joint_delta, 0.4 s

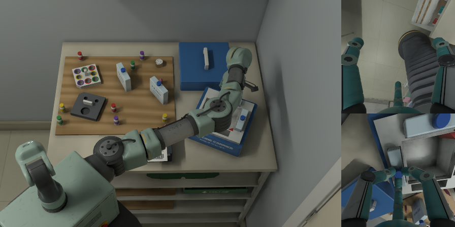R joints 86 117 -94 56 -117 102 18, 0 -818 952, -2 -1 -100, 37 93 -2, 13, tips 0 -14 146, 14 8 146, -12 7 145. L joints 106 22 -90 103 -112 114 -46, 449 56 1085, 0 0 -100, 0 -100 0, 142, tips 0 82 147, 71 -41 147, -71 -41 147. Torso joints 380. Base. Camera -449 110 2362, 34 -42 -84, -74 -67 4

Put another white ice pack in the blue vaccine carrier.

R494500507501500504499503t500498500i502501500m498501500 B500500500
